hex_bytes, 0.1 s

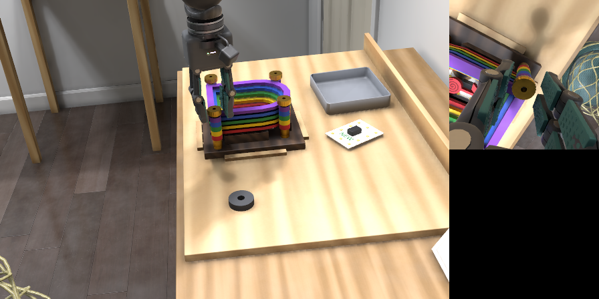R -62 518 963, 0 100 -1, -96 -1 -26, 36. Camera 640, -4 54 84, 100 8 0

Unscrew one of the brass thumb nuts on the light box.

7FF7FD7F67EE8098D4E16
